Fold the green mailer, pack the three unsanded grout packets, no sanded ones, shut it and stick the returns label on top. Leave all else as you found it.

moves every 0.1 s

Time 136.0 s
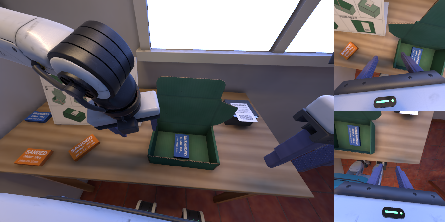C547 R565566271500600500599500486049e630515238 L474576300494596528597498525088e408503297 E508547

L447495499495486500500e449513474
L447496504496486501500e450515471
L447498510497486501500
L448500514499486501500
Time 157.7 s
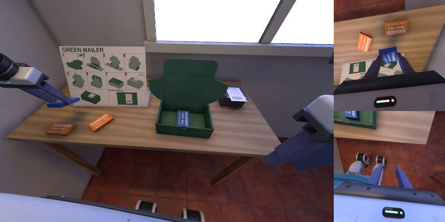C547 R565566271500600500599500486049e630515238 L390579339502594534400500506058e363534249 E508547

L552498516504501500500
L553498511503501500500e509485526
L553498506503501500500e509483524
L553499502504501500500e509486522
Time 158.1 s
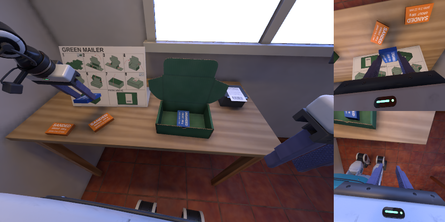C547 R565566271500600500599500486049e630515238 L414579345502592538400499507058e366527260 E508547

L554501496504501500500
L554501492504501499500
L554500489504501499500
L555501488504502500500
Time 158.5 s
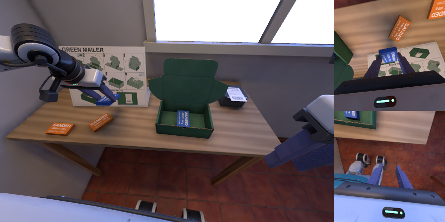C547 R565566271500600500599500486049e630515238 L437579342502590544400499508058e372522272 E508547

L555501489504502500500e527482533
L555501489504502500500e531481534
L555501488504501500500e537483536
L555501488504501500500e543486536
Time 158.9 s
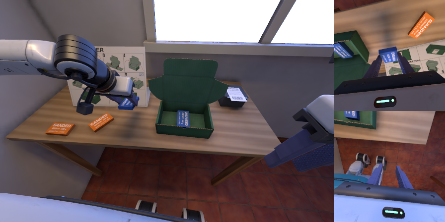C547 R565566271500600500599500486049e630515238 L462580337502587550401497510058e387515287 E508547

L555502490505501500500e549487534
L555501492506501499500e552488530
L555501494506501499500e556491526
L556502496506501499500e558495522
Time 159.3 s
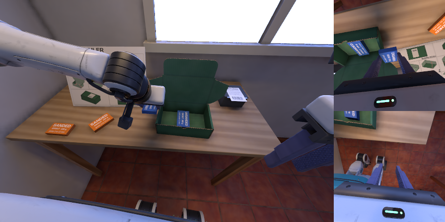C547 R565566271500600500599500486049e630515238 L486581333503582556401496511058e410510301 E508547

L556503497506501499500e560498517
L556502497507501498500e560500512
L556502496507501498500e560502507
L552502496506501499500e555503502
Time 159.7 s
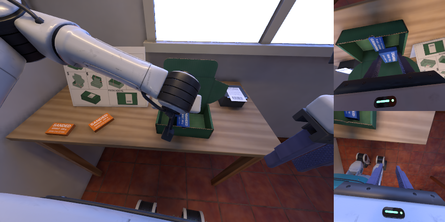C547 R565566271500600500599500486049e630515238 L510582332504577564401496511058e438509307 E508547

L532501498504501499500
L510500499
hold
hold
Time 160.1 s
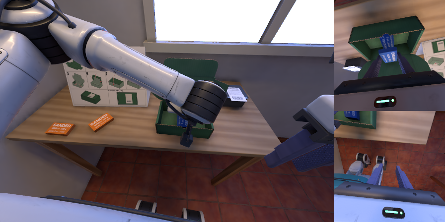C547 R565566271500600500599500486049e630515238 L519582331506574567401497512058e446510307 E508547

hold
hold
L500499501
hold
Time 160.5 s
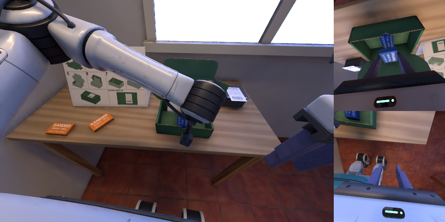C547 R565566271500600500599500486049e630515238 L518582331506574567401497512058e446510307 E508547

L500499501
hold
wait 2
L500513500
L500526501
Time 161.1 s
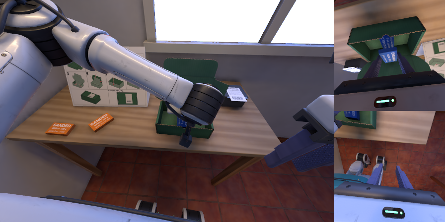C547 R565566271500600500599500486049e630515238 L518586332506574567401497512058e446511307 E508547

L500532502
L500530501
L500523500
L500515500500500500519
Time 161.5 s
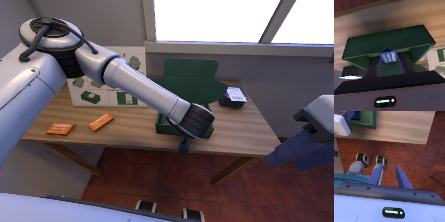C547 R565566271500600500599500486049e630515238 L518597332506574567401497512058e448518309 E508547

L500507500
L500503499
hold
hold
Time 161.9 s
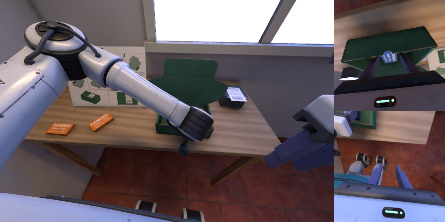C547 R565566271500600500599500486049e630515238 L518599332505574567401497512077e449520309 E508547

hold
L500496500
L500477498e496484497
L499458496499501501494e491472494
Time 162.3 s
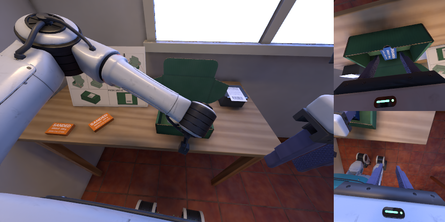C547 R565566271500600500599500486049e630515238 L518592331506574567401497512077e448517308 E508547

L494455497497507503500
R500499503500502500500 L490464499495513506485
R499492521500512500500 L486473500493519508500
R500485540500523500500 L484478501492524510494
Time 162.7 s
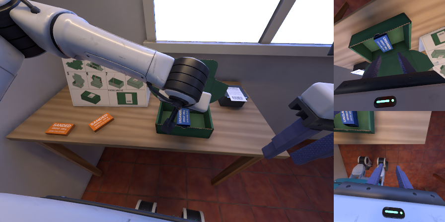C547 R565563277500600500597500474049e629514240 L514577331512580558407489535055e436507306 E508547

R500482549500528500500 L480479503491526510500
R500482549500529499500e483483525 L476478504490525511500
R500482549501529499500e481481524 L473477504491525511500
R499481549501529500500e480484524 L470476505491526511495
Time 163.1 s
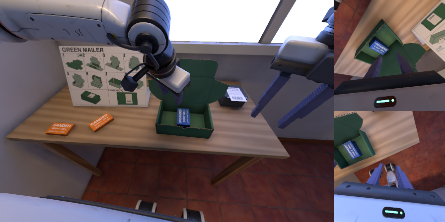C547 R565555298500600499576499435049e622508252 L503567332518590540429483569050e418505302 E508547

R498483549501529500500e478486524 L467475505491526511500
R497486550501530499500e475486525 L467475506491526511500
R494489550501529499500e472488526 L471478511491526511500
R491492549501529500500e470491527 L475482516491526511500
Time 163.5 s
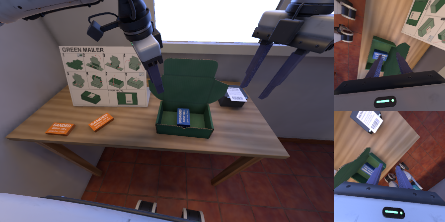C547 R562549320500600499541499409049e611502263 L489557336515597521464486592050e409505299 E508547

R489496550502529500500e467493527 L482488525491525511500
R487499550502529499500e463495528 L488493533491525511500
R486500547501527499500e459497527 L492498536492524511500
R487500544501526500500 L495499536493523510500
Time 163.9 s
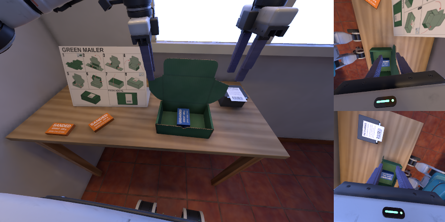C547 R557549340500600499500499400049e594499276 L484554350505600503501497600050e421506303 E508547

R491500530502518500500 L497500525495516507500
R496500513 L499500511499507504500
hold
R500499500501500500500
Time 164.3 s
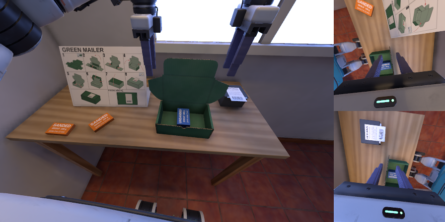C547 R555548346500600500489500401049e586500280 L484554355500600499512501599050e431506305 E508547

hold
hold
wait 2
R500500501
hold
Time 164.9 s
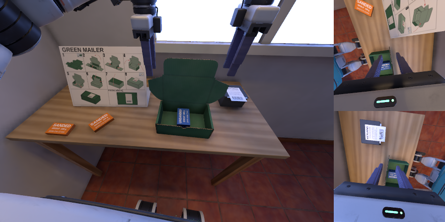C547 R555548346500600500489500401049e586500280 L484554355500600500512500599050e431506305 E508547

hold
R484500502 L501514500
R468500504 L501528500
R460500505 L499535501
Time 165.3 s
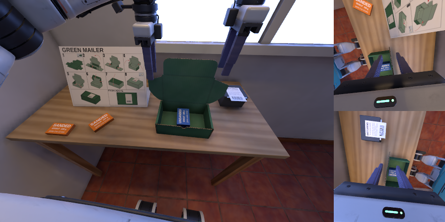C547 R548548347500600500489500401049e581500282 L484560355500600500512500599050e429509306 E508547

R463500504500500500460 L500531500
R478500502500500500460 L501519499
R493500501500500500460
hold
